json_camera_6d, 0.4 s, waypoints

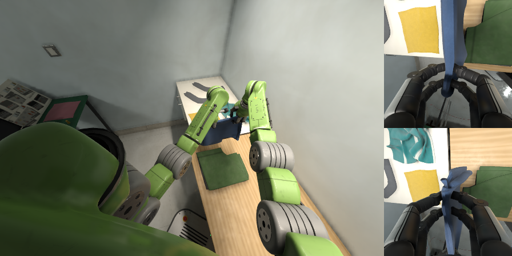R 265 -56 787, -5 43 90, 21 89 -41, 3, tips 19 -10 145, 18 9 145, -18 9 145, -18 -9 145. L 91 -24 760, -6 42 91, 21 89 -40, 3, tips 18 11 145, 18 -8 144, -18 -11 145, -18 10 144. Base. Camera 1685, 0 -62 -78
{"right": {"position": [0.265, -0.056, 0.787], "rotation": [0.976, -0.169, 0.136, 0.210, 0.888, -0.410], "gripper": 0.003, "thumb": [0.019, -0.010, 0.145], "index": [0.018, 0.009, 0.145], "middle": [-0.018, 0.009, 0.145], "ring": [-0.018, -0.009, 0.145]}, "left": {"position": [0.091, -0.024, 0.760], "rotation": [0.976, -0.168, 0.137, 0.210, 0.894, -0.397], "gripper": 0.003, "thumb": [0.018, 0.011, 0.145], "index": [0.018, -0.008, 0.144], "middle": [-0.018, -0.011, 0.145], "ring": [-0.018, 0.010, 0.144]}, "base": [0.000, 0.000, 0.000]}

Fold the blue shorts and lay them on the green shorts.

{"right": {"position": [0.264, -0.057, 0.788], "rotation": [0.974, -0.176, 0.140, 0.219, 0.889, -0.402], "gripper": 0.000, "thumb": [0.019, 0.012, 0.133], "index": [0.018, -0.023, 0.126], "middle": [-0.018, -0.022, 0.126], "ring": [-0.018, 0.023, 0.125]}, "left": {"position": [0.091, -0.024, 0.762], "rotation": [0.976, -0.171, 0.137, 0.212, 0.894, -0.396], "gripper": 0.000, "thumb": [0.019, -0.011, 0.133], "index": [0.018, 0.020, 0.127], "middle": [-0.018, 0.020, 0.126], "ring": [-0.018, -0.020, 0.126]}, "base": [0.000, 0.000, 0.000]}
